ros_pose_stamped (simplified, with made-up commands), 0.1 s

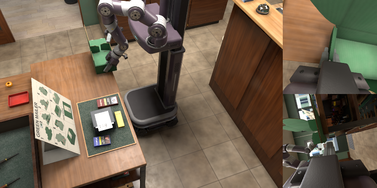R 281 -237 -20, 44 89 -9, -4 -8 -100, 0. L 381 101 33, 58 -2 -81, -4 -100 0, 13. Base. Camera 559 1323 1270, -21 -59 -78, -94 33 0
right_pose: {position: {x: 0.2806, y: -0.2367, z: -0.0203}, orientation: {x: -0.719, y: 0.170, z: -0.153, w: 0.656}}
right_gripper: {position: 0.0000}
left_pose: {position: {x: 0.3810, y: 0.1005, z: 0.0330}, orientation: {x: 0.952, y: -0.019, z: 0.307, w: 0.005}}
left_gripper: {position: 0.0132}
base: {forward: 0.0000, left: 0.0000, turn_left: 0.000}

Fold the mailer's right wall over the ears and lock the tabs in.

right_pose: {position: {x: 0.3035, y: -0.2353, z: -0.0175}, orientation: {x: -0.720, y: 0.175, z: -0.157, w: 0.652}}
left_pose: {position: {x: 0.3811, y: 0.1008, z: 0.0329}, orientation: {x: 0.951, y: -0.018, z: 0.307, w: 0.006}}
left_gripper: {position: 0.0000}
base: {forward: 0.0001, left: 0.0000, turn_left: 0.000}
